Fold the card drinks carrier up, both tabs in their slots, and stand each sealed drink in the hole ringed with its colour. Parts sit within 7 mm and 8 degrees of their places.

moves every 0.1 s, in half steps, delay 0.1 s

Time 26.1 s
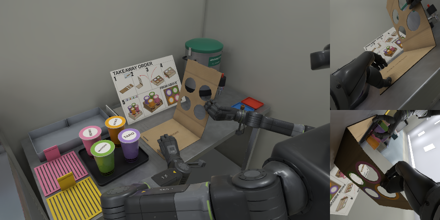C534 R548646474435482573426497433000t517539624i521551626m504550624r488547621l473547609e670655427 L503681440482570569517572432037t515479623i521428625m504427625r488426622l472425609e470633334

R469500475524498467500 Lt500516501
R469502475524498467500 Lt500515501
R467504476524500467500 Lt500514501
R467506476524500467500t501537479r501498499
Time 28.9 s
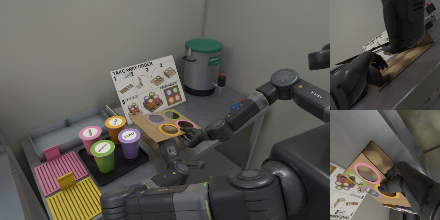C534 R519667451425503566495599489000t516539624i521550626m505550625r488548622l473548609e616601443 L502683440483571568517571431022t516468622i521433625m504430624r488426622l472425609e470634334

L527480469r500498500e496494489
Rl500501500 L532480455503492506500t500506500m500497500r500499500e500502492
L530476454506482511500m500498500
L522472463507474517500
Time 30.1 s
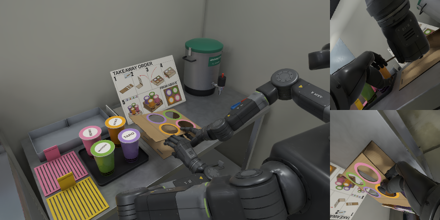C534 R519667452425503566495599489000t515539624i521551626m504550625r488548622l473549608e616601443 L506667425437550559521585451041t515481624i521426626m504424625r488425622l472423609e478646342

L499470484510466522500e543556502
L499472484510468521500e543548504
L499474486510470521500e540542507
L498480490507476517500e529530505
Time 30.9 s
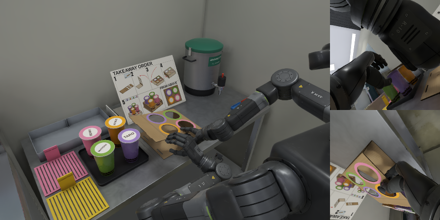C534 R519667452425503566495599489000t515539624i521551626m504550625r488548622l473549608e616601443 L504658419411527537515594468041t515481624i521426626m504425625r488425622l472423609e491661343

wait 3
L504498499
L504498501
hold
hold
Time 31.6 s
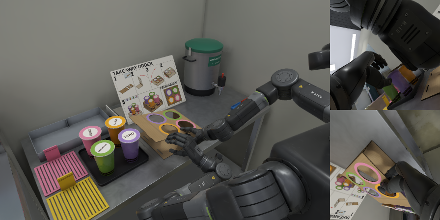C534 R519667452425503566495599489000t515539624i521551626m504550625r488549622l473549608e616601443 L505658419411526536515594468041t515481624i521426626m504425625r488425622l472423609e491662343

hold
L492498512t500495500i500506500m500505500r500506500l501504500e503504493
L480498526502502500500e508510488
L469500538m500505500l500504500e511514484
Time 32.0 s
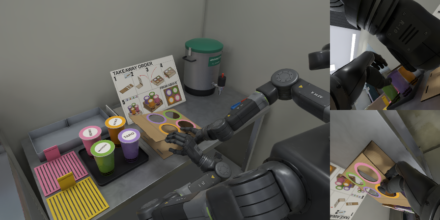C534 R519667452425503566495599489000t515539624i521551626m504550625r488548622l473549608e616601443 L503658421411526536515594468036t515479624i521428626m504428625r488428622l472425609e491662343

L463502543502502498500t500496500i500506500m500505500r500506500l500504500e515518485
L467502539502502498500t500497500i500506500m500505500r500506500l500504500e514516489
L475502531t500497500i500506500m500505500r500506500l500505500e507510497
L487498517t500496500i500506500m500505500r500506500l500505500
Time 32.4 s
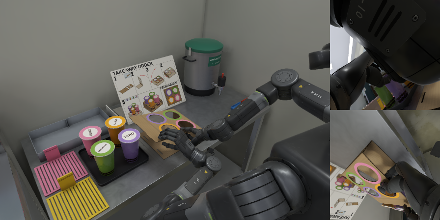C534 R519667452425503566495599489000t515539624i521550626m504550625r488549622l473549608e616601443 L496659429412527538516594469025t515475624i521436626m504434625r488435622l473430609e494665341

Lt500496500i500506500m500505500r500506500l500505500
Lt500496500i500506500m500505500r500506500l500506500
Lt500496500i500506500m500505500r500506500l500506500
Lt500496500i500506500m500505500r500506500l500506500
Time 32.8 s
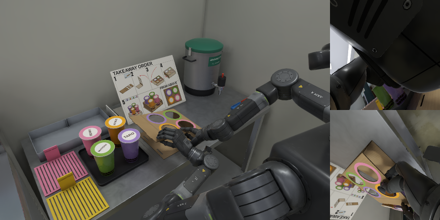C534 R519667452425503566495599489000t515539624i521551626m504550625r488549622l473549608e616601443 L495659431412527538516594469014t515470624i521443626m504440625r488442622l472437609e494665341

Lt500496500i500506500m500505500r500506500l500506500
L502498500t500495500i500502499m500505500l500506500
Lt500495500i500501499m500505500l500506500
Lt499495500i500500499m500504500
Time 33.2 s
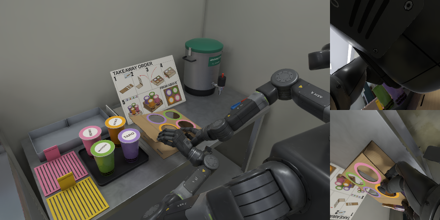C534 R519667451425503566495599489000t515539624i521551626m504550625r488549622l473549608e616601443 L495659431412527538516594469004t516466624i521447626m504446626r488448622l472444610e494665341

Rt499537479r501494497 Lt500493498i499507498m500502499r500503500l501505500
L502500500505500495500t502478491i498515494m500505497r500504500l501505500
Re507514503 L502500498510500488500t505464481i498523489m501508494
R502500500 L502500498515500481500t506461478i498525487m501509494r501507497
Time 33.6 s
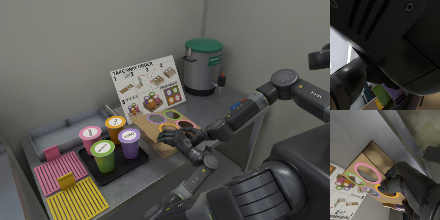C534 R519667451425503566495599489000t515539624i521551626m504550625r487549622l473549608e616601443 L495659431412528539518594471000t515463624i519449626m504449625r487451622l473450610e495665341

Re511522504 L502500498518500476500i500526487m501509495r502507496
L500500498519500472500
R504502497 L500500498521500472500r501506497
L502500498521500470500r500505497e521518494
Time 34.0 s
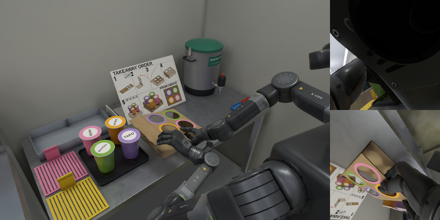C534 R519667452425503567495599489000t515539624i521550626m504550625r487549622l473549608e617605443 L495660430418537543533593483000t516463624i521449626m506449624r488452622l473451610e497667341

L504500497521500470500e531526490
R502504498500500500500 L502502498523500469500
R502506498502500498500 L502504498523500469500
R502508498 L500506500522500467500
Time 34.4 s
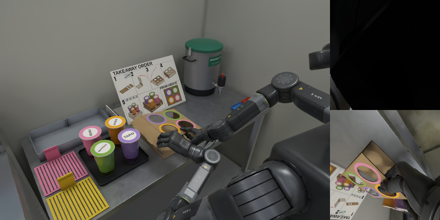C534 R519667452425503567495599490000t515539624i521550626m504550625r487548622l473549608e617605444 L495661430426545549550586497000t516463624i521450626m506449624r487452621l473451610e502671339

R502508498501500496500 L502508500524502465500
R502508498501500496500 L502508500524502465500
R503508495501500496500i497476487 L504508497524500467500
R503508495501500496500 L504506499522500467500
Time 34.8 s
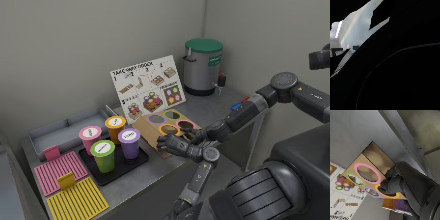C534 R519668452426503567497600491000t515538624i521550625m504550625r488548622l473549608e616605443 L495664431436551558568573510000t516463624i521450626m506449624r487452621l473451610e505673337

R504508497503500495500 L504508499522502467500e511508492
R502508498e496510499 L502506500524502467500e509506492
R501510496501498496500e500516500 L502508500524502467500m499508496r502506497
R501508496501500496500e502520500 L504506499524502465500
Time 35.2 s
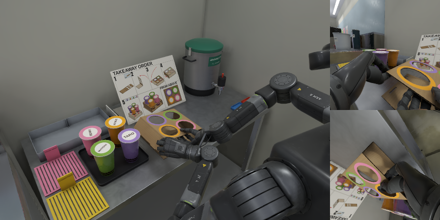C534 R519669452426504567499600493000t515538624i521550625m504549625r488548622l473549608e615605443 L495667431448553566581554521000t516463624i521449626m506449624r487452621l473451610e508675336

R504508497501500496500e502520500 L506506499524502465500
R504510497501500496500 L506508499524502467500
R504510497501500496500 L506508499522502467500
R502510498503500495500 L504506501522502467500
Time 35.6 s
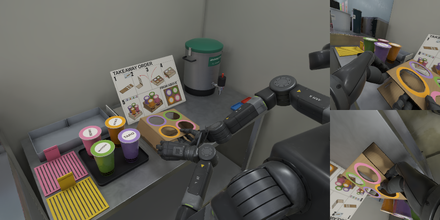C534 R519670452426505567501600494000t515538624i521550625m504549625r488548622l473549608e616608443 L496669431460551576591531528000t516463624i521449626m504450624r487452621l473451610e511677333

R502510498503500495500 L504506501522502467500
L504504499520502474500
R504508497 L506502499515502481500e502502489
R504508497500500498500 L504498499508502488500t504462479m500507497
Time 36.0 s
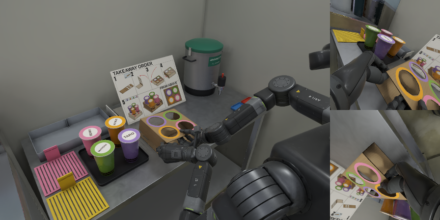C534 R518670452426505567503600496000t515538624i521550625m504549624r488548621l473549608e615608442 L496671432469547583595509531000t516462624i521449626m504450624r487452621l473451610e514679331

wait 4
L504494499
hold
hold
hold
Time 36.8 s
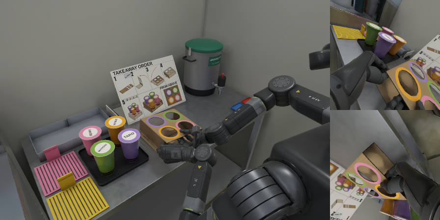C534 R519670452426505567503600497000t515538624i521550625m504549624r488547621l473549608e614608442 L497671432471546584595505531000t516462624i521449626m504450624r487453621l473451610e514679330

R504512497503500493500 L504506497503502495500
R504516497506500489500 L502518498505502493500
R504520497508500486500t499539478m501496498r501497498 L502524498505502493500
R502518498506500489500e489516494 L502520498505502493500
R504514497504500491500e497524496 L504514497505502493500
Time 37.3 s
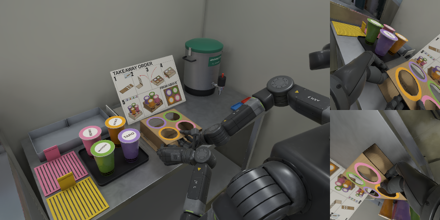C534 R518672452426506567508600500000t515538624i521550625m504549624r488547621l473549608e612608441 L497674432472545585595501531000t516462624i521449626m504450624r488453621l473451610e515680328

R504512499503500493500e500524498 L504508499505502493500
L504502499503502495500
R504508499 L504500499503502495500
L502498500505502493500
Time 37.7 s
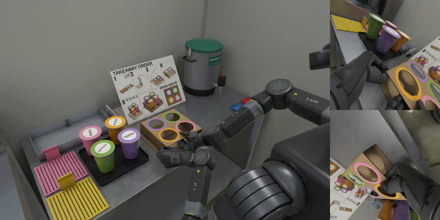C534 R518673451427507567512599503000t515538624i521550625m504549625r488548621l473549608e612611441 L497677432474544586595497531000t516462624i521449626m504450624r488453621l473451610e516680327

L504498499505502493500i497526486m501505497r501504498
L504500499505502493500
L504500499505502493500
L504498499505502493500
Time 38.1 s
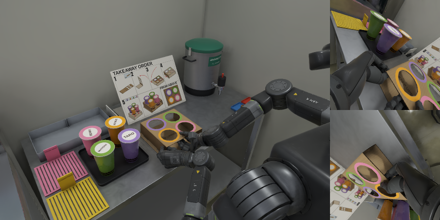C534 R518673451427507567512599503000t515538624i521550625m504549625r488548621l473549608e612611441 L497677432475542587595492531000t516462624i521449626m504449624r488452621l473451610e516680326

L504500501505502493500
hold
hold
hold
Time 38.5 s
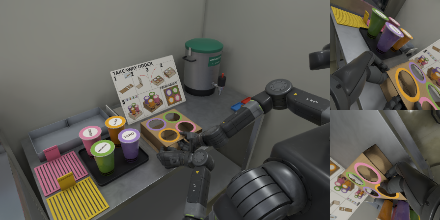C534 R518673451427507568512599503000t515538624i521550625m504549625r488548621l473549608e612611441 L497677432476541588594489531000t516462624i521449626m504449624r487451622l473451610e517681326

Rt499521491i498488495m500498499r500499499 L506498499t501479491i498514494m500504498r501503499
R504504499t500501500i500499500m500499500r500499500 L506498499500502502500t500501500i500501500m500501500r500501500
Rt500499500i500501500m500501500r500501500l500501500 L506498499497502505500i501499500m500499500r500499500l500499500
R504502499t500499500i501502500m500502500r500502500l500502500 L506500499495502507500t501501500i502499500m500498500r500498500l500498500
R502498498t499500499i501503500m500503500r500503500l500503500 L506498499493502507500t500501500i501498500m500497500r500497500l500497500e490496502
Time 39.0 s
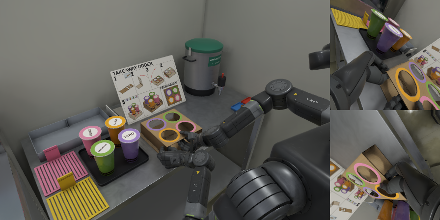C534 R519673451427508568513599503001t516535625i521551626m504550625r488548621l473550608e612611441 L497677432476542588595491530002t515465624i521447626m504448625r487450622l473451610e517681326

R502496498t499499499i500503500m500504500r500504500l500504500 L504498499492502510500t500502500i500498500m500497500r500497500l500496500
Rt499494499i500512500m500510500r500511500l499510501 L504498497490500512500t500508500i500489499m500491500r500489500l500490500
R506496497t499488499i500516500m500513500r500517501l499513501 L505498495492500512500t500513500i500482499m500486500r500484500l500484500
R516496487t500490500i500513500m500513501r500513500l498513501 L513494481495500507500t500517500i500480498m500483500r500480500l500479500
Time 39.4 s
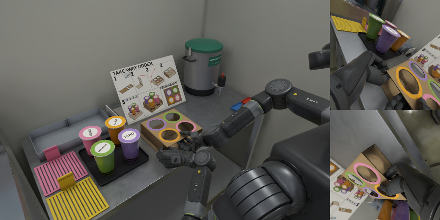C534 R519673451427508567513599503011t515531624i521558625m504557625r488556621l473557609e612611441 L498677432473545585595500530013t515469624i521441626m504442625r487443622l473444610e516680327

R532496476t500497501r500509500l500509500 L520488466t500518500i500482499m500481500r500481500l500479500
R548496465l501506500 L532478451498502502500t500518500i500484500m500482501r500481500l499478500e500502469
R560496462t500503500 L538462452497506505500t500519501i500484501m500481501r500485500l500481498e495498472
R571494477 L532430476492514510500t500519500i500483500m500481500r500482500l500483496e482492501
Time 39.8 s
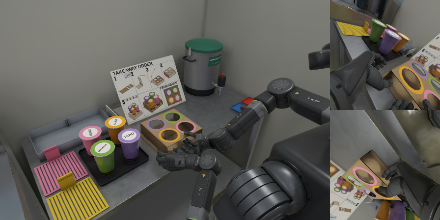C534 R525673446426508567513599503027t515525625i521568625m504567625r488568621l472569609e615611442 L502674425473546585596503529057t515490624i521417625m504419625r487419622l472416610e516680323

R579490497l500501500e567504522 L521404506488522512500t500518499i500483500m500481500r500481500l501489495e470486536
R585490517e588514524 L511394524485530515500t500513498i500487499m500484499r500484500l500487494e455478555
R580492526e589508520 L501406528483532517500m500490500r500490499l499490495e448472550
R565492522 L484428525483532517500i500497499r500494499l499493497e438464530
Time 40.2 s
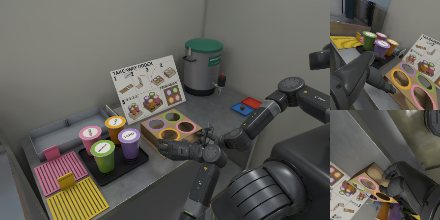C534 R541672446427508567513599502026t515527624i521568625m504567626r488568621l473570609e627611446 L506657426482551584598513513096t515511623i521397625m504397625r487398622l473401605e511678327

R546492516 L468450522485532517500l499497498
R521496506 L457468520485532517500
R508496500 L455474521485532517500i500497499
L455474521483532517500l500499500
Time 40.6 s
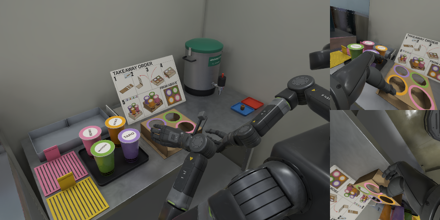C534 R549671449426508567513599503026t515527624i521568625m504567626r488568621l473570609e638610448 L500648430494559580596525489096t515512623i521395625m504394625r487393621l472396602e498670330

R502498500 L455476521483532517500
L455474521485532517500
L455474521485532517500
L455474521483532517500
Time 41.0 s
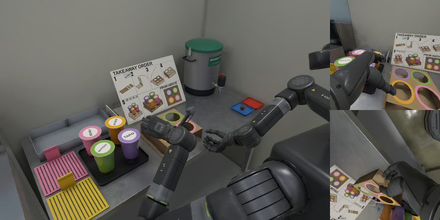C534 R549671449427508567513599503026t515527624i521568625m504567626r488568621l473570609e638610448 L491644435504568573587533465096t515513623i521394624m504394625r487393621l472395602e485659327

L455474521483530517500
L455476519485530517500e455432488
R502498500 L456478512485530517500
L451484501483532517500
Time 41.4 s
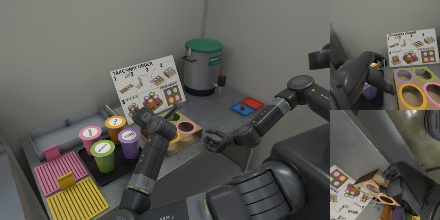C534 R549671449427508567513599503026t515527624i521568625m504567626r488568621l473570609e638610448 L482640439510577563573538443096t515513623i521394624m504394625r487393621l472396602e475646325

L449488487483532515500
L444494472483532515500
L442500460485532517500
L441502454485532517500
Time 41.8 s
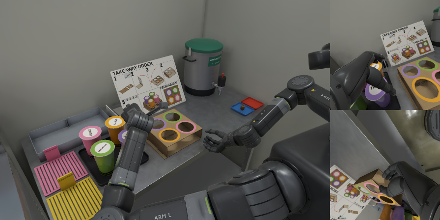C534 R549671449427508567513599503026t515527624i521568625m504567626r488568621l473570609e638610448 L471639435513585551554537424096t515513623i521394624m504394625r487393621l472396602e469633319

L440502452485530517500
L440502452483530517500
L444504453483532517500
L442504452483532517500
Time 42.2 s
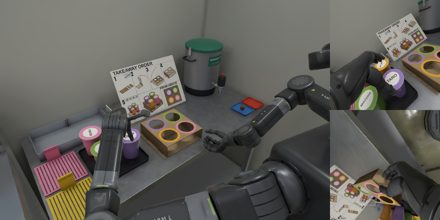C534 R549671449427508567513599503026t515527624i521568625m504567626r488568621l473570609e638610448 L459640425512592538532533411096t515513623i521394624m504394625r487393621l472396602e466623310

L442502452483532517500
L442502452483532517500
L446502453485532517500
L454508460485532517500
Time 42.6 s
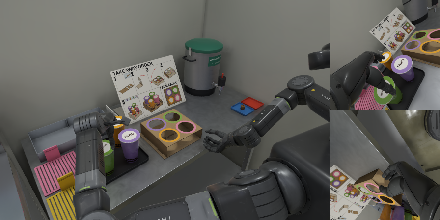C534 R549671449427508567513599503026t515527624i521568625m504567626r488568621l473570609e638610448 L446641415509596525508524403096t515513623i521394624m504394625r487393621l472396602e466620308

L461514467485528517500
L480518481488522512500
L495518493491516508500
L502510500495508505500
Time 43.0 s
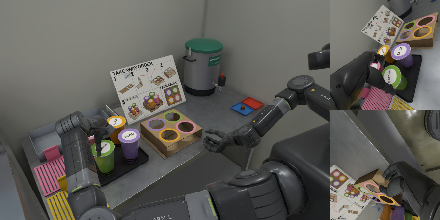C534 R549671449427508567513599503026t515527624i521568625m504567626r488568621l473570609e638610448 L439645409503599516489516402096t515513623i521394624m504394625r487393621l472396602e465620311

hold
hold
hold
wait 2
R504498497 L502498500
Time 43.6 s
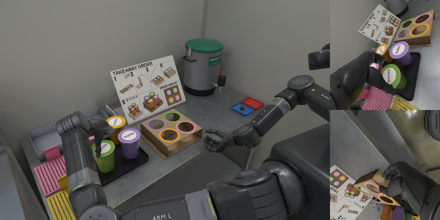C534 R549671449427508567513599503026t515527624i521568625m504567626r488568621l473570609e638610448 L439646410502599514486514402096t515513623i521394624m504394625r487393621l472396602e465621313

hold
L504498497
L504498497
hold
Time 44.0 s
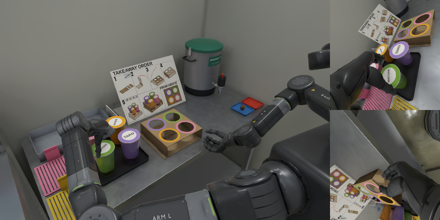C534 R549671449427508567513599503026t515527624i521568625m504567626r488568621l473570609e638610448 L439646409502599514486514402096t515513623i521394624m504394625r487393621l472396602e465621313

hold
L503502504
L501508506
L501516504
L502524500
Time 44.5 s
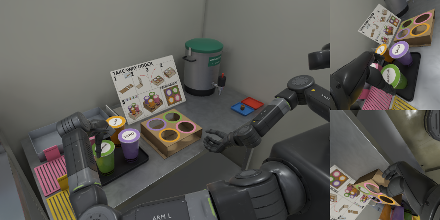C534 R549671449427508567513599503026t515527624i521568625m504567626r488568621l473570609e638610448 L439647410502599514486514402096t515513623i521394624m504394625r487393621l472396602e465621313

R502498500 L504536499
L504542499
L502538500
L502526498
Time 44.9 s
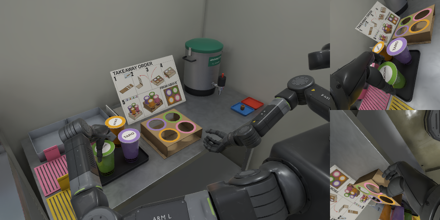C534 R549671449427508567513599503026t515527624i521568625m504567626r488568621l473570609e638610448 L439654410502599514486514402096t515513623i521394624m504394625r487393621l472396602e466623312

L502512500500500500500
L504502499
Lt500499500
hold
